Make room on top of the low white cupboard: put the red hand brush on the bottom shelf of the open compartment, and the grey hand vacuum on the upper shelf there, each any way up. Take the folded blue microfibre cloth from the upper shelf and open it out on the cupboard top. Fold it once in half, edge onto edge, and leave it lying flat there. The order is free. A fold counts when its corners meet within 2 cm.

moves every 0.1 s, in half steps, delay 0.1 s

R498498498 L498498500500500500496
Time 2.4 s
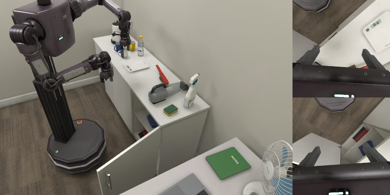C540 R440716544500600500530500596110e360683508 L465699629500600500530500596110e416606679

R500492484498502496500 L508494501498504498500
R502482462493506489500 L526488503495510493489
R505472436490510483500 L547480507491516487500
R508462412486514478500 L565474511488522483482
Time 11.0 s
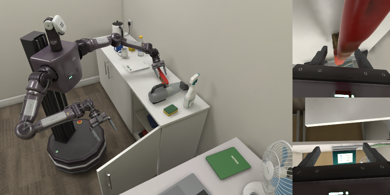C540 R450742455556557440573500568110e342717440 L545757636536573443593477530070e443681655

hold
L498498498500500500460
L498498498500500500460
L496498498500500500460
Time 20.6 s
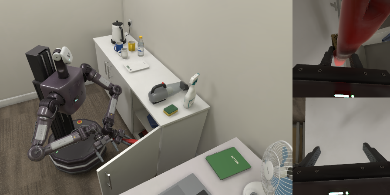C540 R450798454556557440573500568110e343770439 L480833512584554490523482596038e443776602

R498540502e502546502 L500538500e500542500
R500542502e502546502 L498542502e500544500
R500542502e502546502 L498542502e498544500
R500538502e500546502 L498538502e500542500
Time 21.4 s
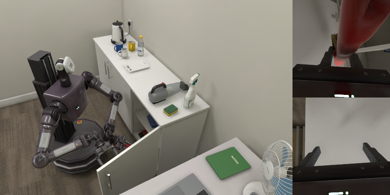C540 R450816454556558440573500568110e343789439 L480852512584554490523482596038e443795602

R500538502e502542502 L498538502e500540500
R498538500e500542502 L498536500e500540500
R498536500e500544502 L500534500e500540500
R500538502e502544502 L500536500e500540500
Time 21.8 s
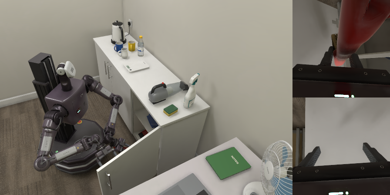C540 R450824454556558440573500568110e343796439 L479860512584554490523482596038e443801602

R500540502e502544502 L500538502e500542500
R500538502e502544502 L500540502e500542500
R498538502e500544502 L498538502e500542500
R498536502e500546504 L498536500e500542500
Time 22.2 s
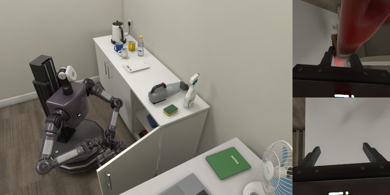C540 R450834454556558440573500568110e343807439 L480870512584554490523482596038e443813602

R500532502e499550506 L500530500e502540502
R500524502e501546506 L500522500e502534504
R500516500e502532504 L500516502e500526502
R500510500e500516502 L498510502e498516500
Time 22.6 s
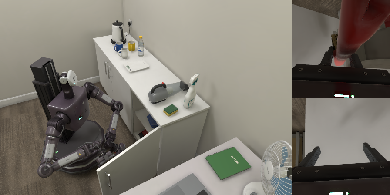C540 R450841454556558440573500568110e342816440 L480877512584554490523482596038e443820603

R500506502e500506500 L498506502e498506500
Re502502500 Le500502498
L500498500
hold
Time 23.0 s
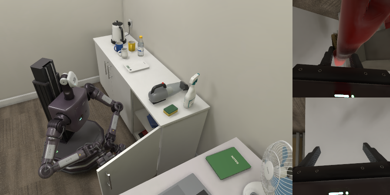C540 R450842454556558440573500568110e342817440 L479878512584554490523482596038e443821603

hold
hold
R500502500e500506502 L500502500
R498512500e500516502 L500512500e500514500
R498526502e500530502 L500524500e500528500
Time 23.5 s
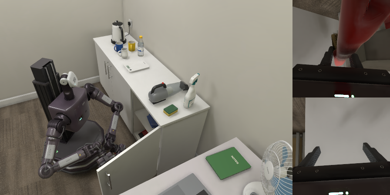C540 R450843454556558440573500568110e342817440 L480879512584554490523482596038e443821602

R500536502e502540502 L500536502e500538500
R500546502e502538498 L498546502e498542500
R500552502e502534496 L498550500e496544498
R500546500e502536498 L500544500e498542498
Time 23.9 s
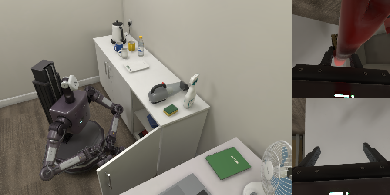C540 R450854454556558440573500568110e343826440 L479890512584554490523482596038e443831602

R498538500e500542500 L500538500e500540500
R498538502e500546502 L500536502e500542502
R500538502e500546502 L500536502e500542502
R500538502e502546502 L500538500e500540500
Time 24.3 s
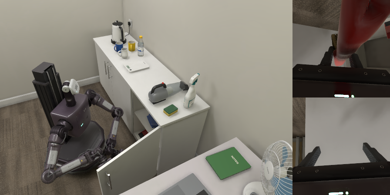C540 R450863454556557440573500568110e343835439 L479899512584554490523482596038e443841602

R500540502e500544502 L500538500e500542500
R500540502e500542502 L500540500e498542500
R498536500e500542502 L500536500e500540500
R498536500e500544502 L500534500e500540500
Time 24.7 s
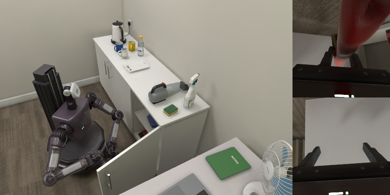C540 R450872454556557440573500568110e343844440 L480908512584554490523482596038e443850602

R500538502e500544502 L500536502e500540502
R500530500e502546504 L498532502e502538502
R500518500e499542506 L498518500e502530502
Re500522504 Le500514502
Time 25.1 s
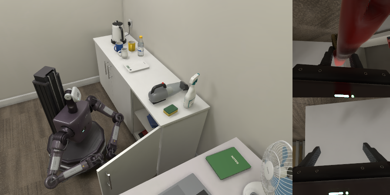C540 R450879454556558440573500568110e342854440 L479915512584554490523482596038e443858602

hold
hold
L500500500
hold
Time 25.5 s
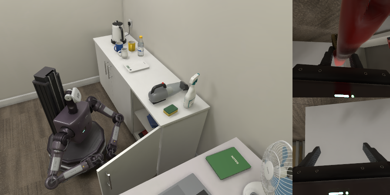C540 R450879454556558440573500568110e342854440 L479915512584554490523482596038e443858603

L504498504500500500500
L520494518502498502500
L538490534502496502500
L559488553502494504500
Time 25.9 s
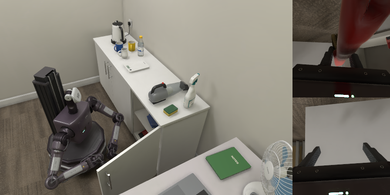C540 R450879454556558440573500568110e342854440 L483914515583555492522481596038e443858604

L572484562503494506500
L577484569503492506500
L577484569504492504500
L577482567506492505500
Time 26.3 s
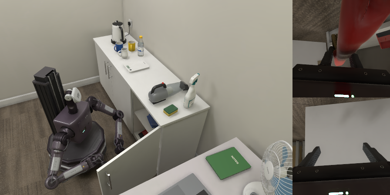C540 R450879454556558440573500568110e342854440 L501911531580560498517480596038e441861619

L577482567505492507500e489508531
L577484569503492506500e491506525
L577482569504492504500e492506517
L580484563506494505500e497502506
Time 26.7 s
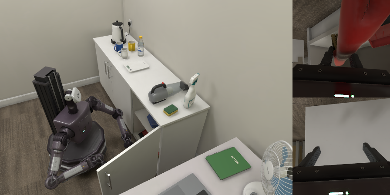C540 R450879454556558440573500568110e342854440 L518908546577564505513477596038e438863624

L585488554503496506500e505496492
L591494536503500506500
L595502516502504504500
L597510495502510502500
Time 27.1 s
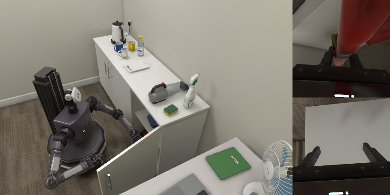C540 R450879454556558440573500568110e342854440 L535907554573568508514474596038e440862622

L591516482500512502500
L562526481500508500500
L534530488500504500500
L513526493500504498500
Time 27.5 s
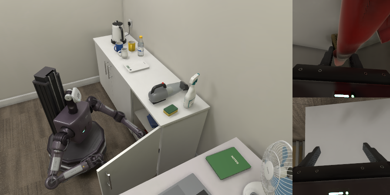C540 R450879454556558440573500568110e342854440 L553914551571570503521474594038e445855605

L504516498
L500508500
hold
hold
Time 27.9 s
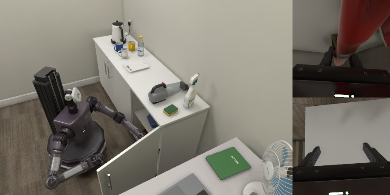C540 R450879454556558440573500568110e342854440 L553917551572569503521474594038e445855603

L498498500500500500532
hold
hold
hold
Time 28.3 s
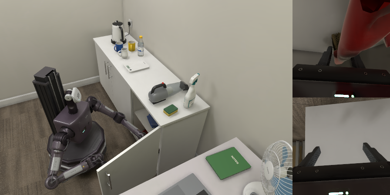C540 R450879454556557440573500568110e342854440 L553916551572569503521474594059e445855603

hold
hold
hold
L492492501
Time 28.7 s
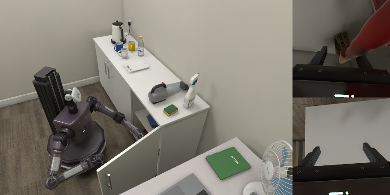C540 R450879454556558440573500568110e342854440 L553917551572569503521474594070e445855603

L480480500
L466468500500498500500
L450458500
L435456503496492500500
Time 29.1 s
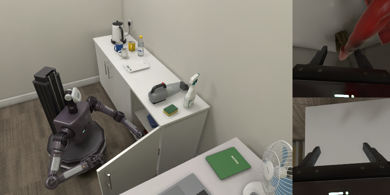C540 R450879454556558440573500568110e342854440 L546910551572569503521474594070e443858612

L423462504494484497500
L415468505492478497500e479522540
L409474506492474497500
L407476508492472497500
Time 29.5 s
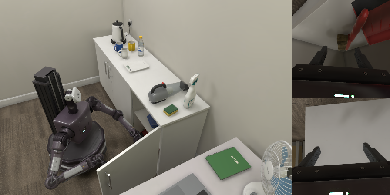C540 R450879454556557440573500568110e342854440 L527903552573568510506479598070e439863622

L403478507490472497500
L405476508490472495500
L405478508492472495500
L417480507492474497500
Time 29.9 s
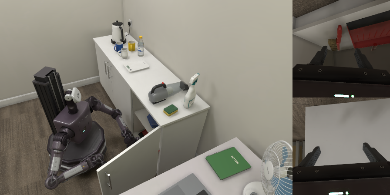C540 R450879454556557440573500568110e342854440 L506898553572567520485486598070e436865627

L433484505494478497500
L459490504496486500500
L484496502
hold
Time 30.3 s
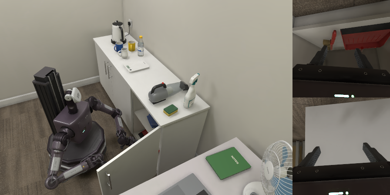C540 R450879454556557440573500568110e342854440 L497896554570567526475490596070e436865627

hold
hold
R500496500 L500496500
R500490500e500492500 L500490500e500492498
R498482502e500480500 L500482500e500482498
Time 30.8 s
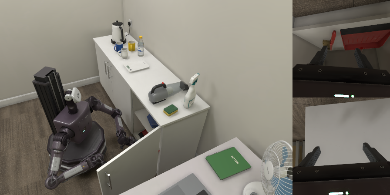C540 R450878454556558440573500568110e342854440 L496895554570567526475489596070e436865627

R498472502e500472500 L500474500e500474498
R500466500e502468500 L500466500e500468498
R500460500e502466502 L500458500e500462498
R500452500e500468504 L498452500e500462498
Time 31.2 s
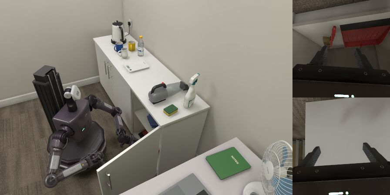C540 R450871454556557440573500568110e342846440 L497888554570567526475489596070e436857627

R500450500e499470506 L498452500e498462498
R500454502e500466504 L500456500e498462498
R498456502e502460502 L500456500e500460500
R498458500e502458500 L500460502e500460500
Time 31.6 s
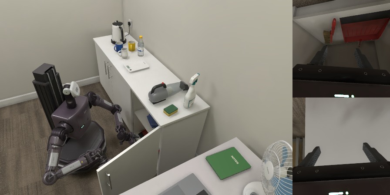C540 R450861455556558440573500568110e342838441 L497877554570567526475489596070e436849627

R500460500e502460500 L500462502e500460500
R500458500e502462502 L500460500e500460500
R500456500e500464502 L500456500e500460498
R500460500e500462502 L498458500e498462498
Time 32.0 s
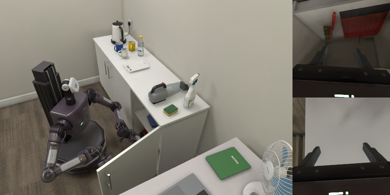C540 R450853454556558440573500568110e342832441 L497870554570567526475489596070e436842627

R500458502e502460500 L498458500e498460500
R498458502e502458500 L500460502e500460500
R498456500e500462500 L500458502e500460500
R500458500e502464502 L500458500e500462498
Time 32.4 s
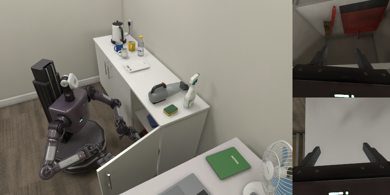C540 R450844454556558440573500568110e342822441 L497861554570567526475489596070e436833627

R500460502e502462502 L500460500e500462498
R500462502e502460500 L500462502e500460500
R498458500e500460500 L498460502e500460500
R498456500e500464502 L500456500e500462498
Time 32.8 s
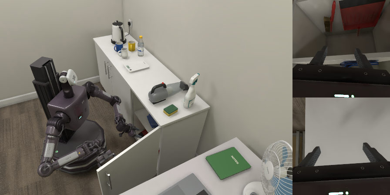C540 R450835454556558440573500568110e342814441 L497852554570567526475489596070e436824627

R500460502e502464502 L500458500e498462498
R500460502e502462500 L500460502e498460498
R500458500e502460500 L498460502e500460500
R500460500e502462500 L500460500e500460498
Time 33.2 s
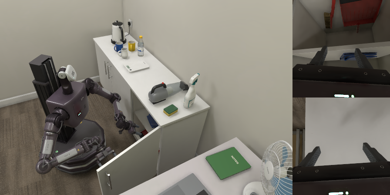C540 R450825454556558440573500568110e342802441 L496842554570567526475489596070e436813627

R498458502e502462502 L500460500e500462498
R498458502e500464502 L500460502e498462498
R500458502e502464502 L498458502e498462500
R500460500e502462500 L498460500e500460498
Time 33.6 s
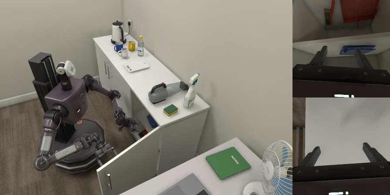C540 R450816454556558440573500568110e342794441 L497833554570567526475489596070e436804627

R500460500e502462500 L500460500e500460498
R498462502e502460500 L500462502e500460500
R498468502e502456498 L500468502e498462500
R500476502e502464498 L500478502e498470500
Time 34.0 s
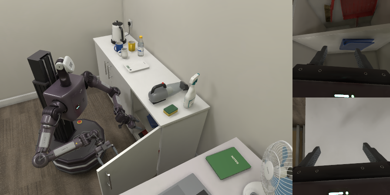C540 R450809454556558440573500568110e342787441 L497826554570567526475489596070e436797627

R500486502e502482500 L498486500e500482498
Le500496498
L500496502
hold
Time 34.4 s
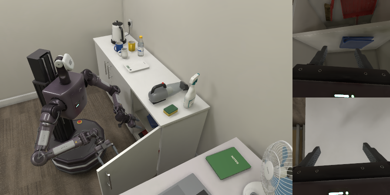C540 R450807454556558440573500568110e342781440 L497824554570567526475489596070e436792627

hold
L502498504500500498496
L512502517498502500500
L523508533496502500488
L535516552494504499500
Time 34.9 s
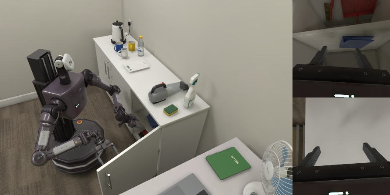C540 R450807454556558440573500568110e342781440 L498824555570567525475490596067e435793629

L545520563494506501493
L549522570494506501500
L549522570492508499493
L549520568492508499500
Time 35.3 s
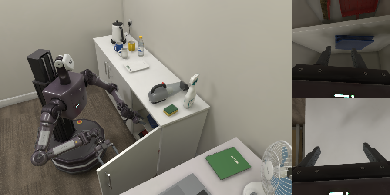C540 R450807454556558440573500568110e342781440 L508829570570569519479495598045e426795641

L547520566494506499496
L538516557494504499500e476506519
L529512543496504500500e485502512
L516504522
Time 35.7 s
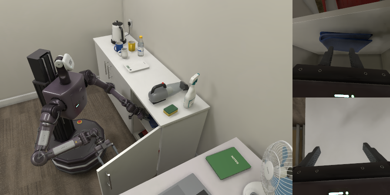C540 R450807455556558440573500568110e342781440 L517833582571569513483499599040e421797645

hold
hold
L498498500
hold
L502508502
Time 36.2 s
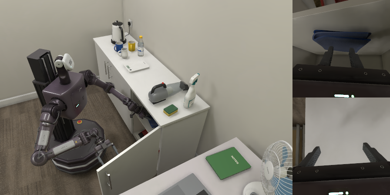C540 R450807455556557440573500568110e342781440 L519834585571569511485500599040e420798646

L508524503
L510536505
L509540507
L508530505
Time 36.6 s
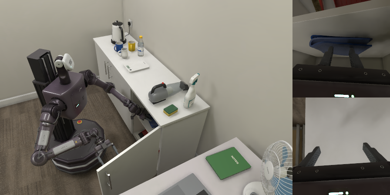C540 R450807455556557440573500568110e342781440 L521840586571569511484500599040e420797646

L504512502
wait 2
L498500500500500500490
L498500500500500500490
L500498502500500500490
hold
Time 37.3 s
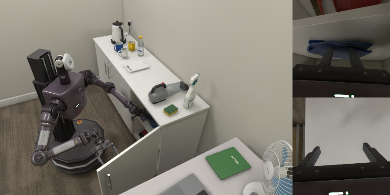C540 R450807455556557440573500568110e342781440 L522843586571569511484500599040e421797646

hold
L498500500498500500490
L498500500498500500490
L500498500500500500490
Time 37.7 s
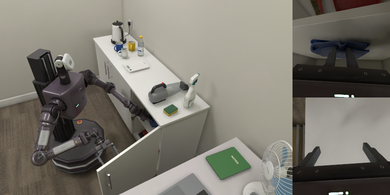C540 R450807455556557440573500568110e342781440 L522843586571569511484500599021e420797646

L500498500500500500490
L498500500500500500494
L498500500500500500494
hold
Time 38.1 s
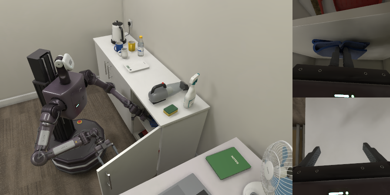C540 R450807455556557440573500568110e342781440 L522843586571569511484500599009e421797646

L500492500
L500476500
L500464500
L498462502
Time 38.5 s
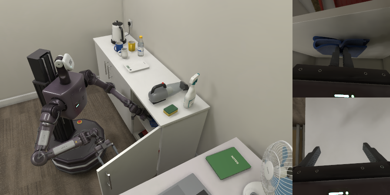C540 R450807455556557440573500568110e342781440 L522839586571569511485500599008e420797646

L498472502
L500486500
hold
hold
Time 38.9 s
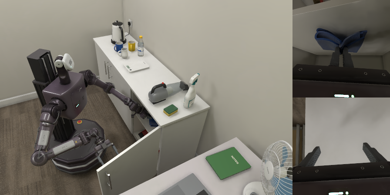C540 R450807455556557440573500568110e342781440 L522835586571569511485500599008e420798645

hold
L483474494500498500500
L468448484500496500500
R498498500 L464440480
L464442482500498500500
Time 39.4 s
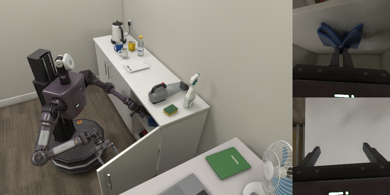C540 R450807455556557440573500568110e342781440 L517828584571569512483500599008e419799645

L464442482500496500500
L466446482
L479466490500498500500
hold
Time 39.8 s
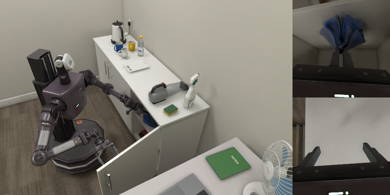C540 R450807454556557440573500568110e342781440 L510816580571569513481501598008e419800642

hold
hold
L483498492
L466498480500502498500
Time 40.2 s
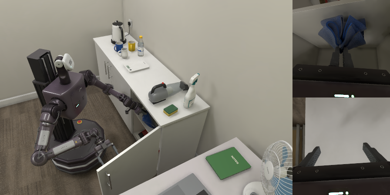C540 R450807454556557440573500568110e342781440 L510816580571569514481500598008e419800643

L449496470500504496500
L440496463500506496500
L434496461500506498500
L432496460500504498500
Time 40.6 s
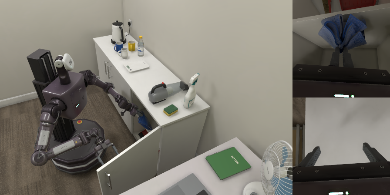C540 R450807454556557440573500568110e342781440 L498816572573568511484500599008e421797646

L434496459500504496500e520486498
L436498461500506496500e521490492
L447498466500506498500e517492490
L460498476
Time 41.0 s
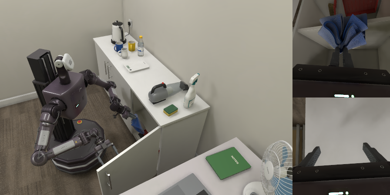C540 R450807454556557440573500568110e342781440 L483815564575566509488500599008e426793646

L477498487500502500500
hold
hold
hold
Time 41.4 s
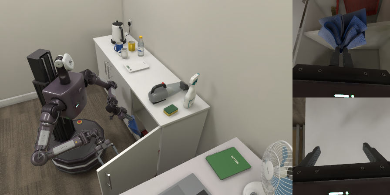C540 R450807454556557440573500568110e342781440 L480815561575566508489500599008e426793645

R500494500 L500494500
R500486500e502494502 L500486500e500490500
R498478502e502480500 L498478502e502478500
R498470502e502470500 L498472502e502470500
